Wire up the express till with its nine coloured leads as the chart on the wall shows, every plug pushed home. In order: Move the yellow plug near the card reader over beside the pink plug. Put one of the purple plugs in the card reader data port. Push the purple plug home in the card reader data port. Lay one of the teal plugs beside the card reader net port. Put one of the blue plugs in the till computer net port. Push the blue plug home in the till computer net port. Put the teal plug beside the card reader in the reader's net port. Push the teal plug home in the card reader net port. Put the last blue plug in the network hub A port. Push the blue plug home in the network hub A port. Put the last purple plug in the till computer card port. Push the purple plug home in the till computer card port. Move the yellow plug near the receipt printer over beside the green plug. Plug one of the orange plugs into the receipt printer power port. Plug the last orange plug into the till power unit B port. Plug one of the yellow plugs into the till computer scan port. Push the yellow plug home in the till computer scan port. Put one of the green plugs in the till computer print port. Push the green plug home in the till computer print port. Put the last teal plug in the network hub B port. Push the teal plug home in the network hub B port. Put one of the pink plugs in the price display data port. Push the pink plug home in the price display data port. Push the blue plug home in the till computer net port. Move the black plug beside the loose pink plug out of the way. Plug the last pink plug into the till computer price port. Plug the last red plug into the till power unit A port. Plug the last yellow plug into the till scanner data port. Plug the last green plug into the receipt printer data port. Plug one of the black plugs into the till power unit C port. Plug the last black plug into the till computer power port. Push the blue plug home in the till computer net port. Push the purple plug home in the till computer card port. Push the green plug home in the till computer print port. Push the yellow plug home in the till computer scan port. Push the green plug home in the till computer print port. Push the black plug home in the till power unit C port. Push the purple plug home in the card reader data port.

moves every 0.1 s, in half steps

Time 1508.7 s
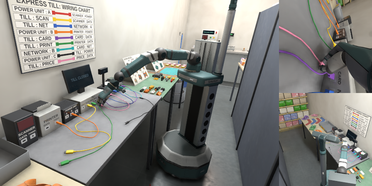C521 R438631530466591523442500418007t515528625i516555626m506545562e541544579

hold
hold
R503500495
R504498493
R505496488502496501500t501512497i502489496
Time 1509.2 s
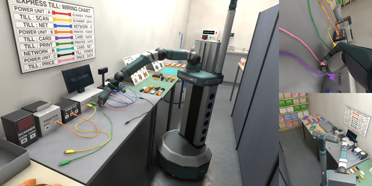C521 R439631529466591523443500418007t514528625i516555626m506545562e541544578

R507496486503492505500t501509498i501492497m500500501
R506498484502492508500t501508498i501493498m500500502
R506498484502492508500m500499503
R507498486504490507500m500499503
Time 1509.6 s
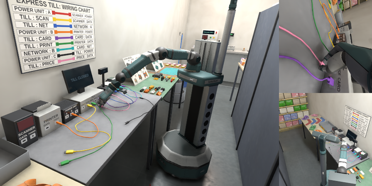C521 R439630526461589523447499415007t515528625i516556626m506545564e542543577

R507498488504490507500t501507499
R502498491501494506500
R501500498
hold
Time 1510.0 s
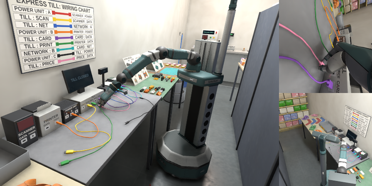C521 R440630524457587522452498413007t515528625i516555626m506544566e543542576

R500500500
hold
R500498500
R502486500
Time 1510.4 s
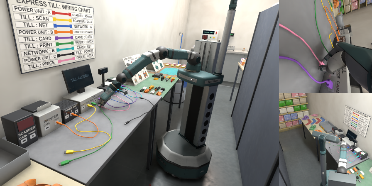C521 R440630524457587522451498413007t515528625i516555626m506544566e543542576

R504470499498500500500
R504462499
R504462499
R504462499
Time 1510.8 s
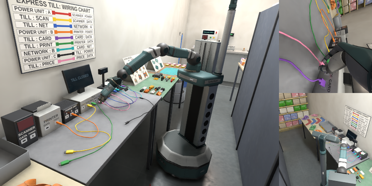C521 R441622524456587522451498413007t515528625i516555626m506544566e544536577

R504468501
R505476511
R503488522502500500500
R503494528502500501500
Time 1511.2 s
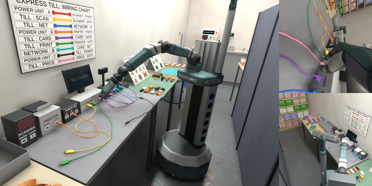C521 R442618526456587523451498413007t515528625i516555626m506544566e545530578

R502498532503500503500
R502498534505500503500
R502500532504500501500
R498504525
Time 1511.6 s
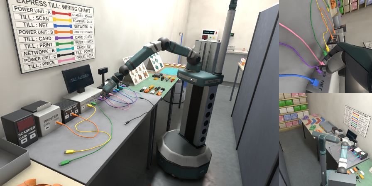C521 R442618533455586525451500413007t515528625i516555626m506544566e545526581

R494508516502500501500
R490510511
R491508506
R495506503
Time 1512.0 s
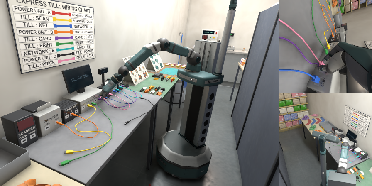C521 R441619535454585526451500413007t515528625i516555626m506544566e544527581

hold
R498498500500500500500
R500498500t499507498m500500501
hold
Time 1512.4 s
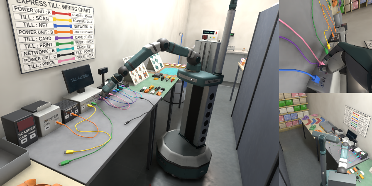C521 R441620535454585526451500413007t514528625i516555626m506544566e544527581

hold
R500500500
R499502502
R499504502
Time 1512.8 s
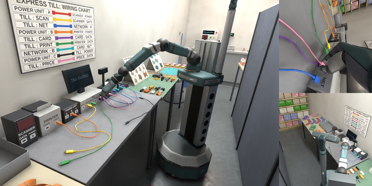C521 R441620535454585526451500413007t514528625i516555626m506544567e544528581

R500504502
R500504500
Rt501508498
R500500500
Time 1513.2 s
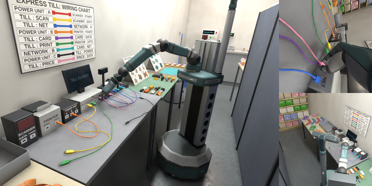C521 R440620535454585526451500413007t514528625i516555626m506544567e544528581

hold
Rt501507499
hold
Rm500500501
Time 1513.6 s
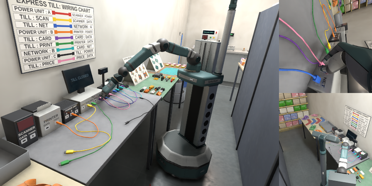C521 R440620535454585526451500413007t514528625i516555626m506544567e544528581

hold
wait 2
Rt501506499i501493498
Rm500500501
Ri501494498
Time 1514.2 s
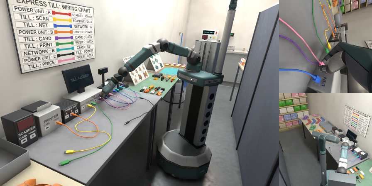C521 R440620535454585526451500413007t514527625i516555626m506544568e544528581

hold
Rm500500501
hold
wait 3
R500502500
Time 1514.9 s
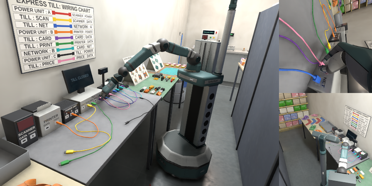C521 R440620535454585526451500413007t514527625i516555626m506544569e544528581

R498502500
hold
R499502502
hold
R498502500
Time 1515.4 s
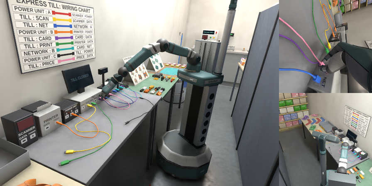C521 R440621536454585526451500413007t514527625i516555626m506544569e544528581

R498504500m500500501
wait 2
R498502500t500498500i500499500
Rt501499500i500499500
Ri500499500
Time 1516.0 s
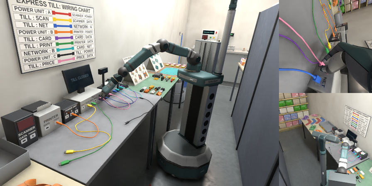C521 R440621536454585526451500413009t514526625i516555626m506544570e543529581

Rt501499500i500499500
hold
hold
Ri500499500
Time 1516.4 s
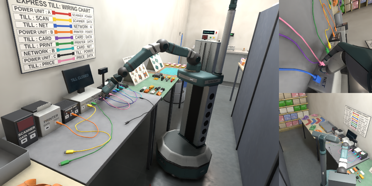C521 R440621536454585526451500413010t515525625i516556627m506544570e543529581

Rt499499500
hold
hold
Rt499499500
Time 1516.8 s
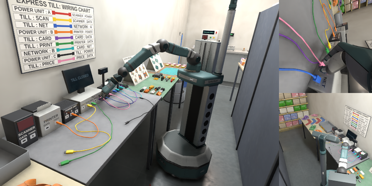C521 R440621536454585526451500413011t515524625i516555627m506544570e543529581

R498500499
R498502499
R498502500t500499500
R496500501
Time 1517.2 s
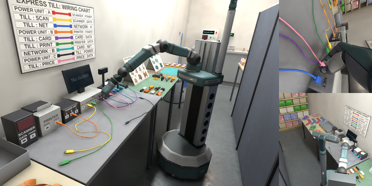C521 R440621536454585526451500413012t514523625i516555626m506544570e543530581

R496500501
R498502500t500499500
hold
hold
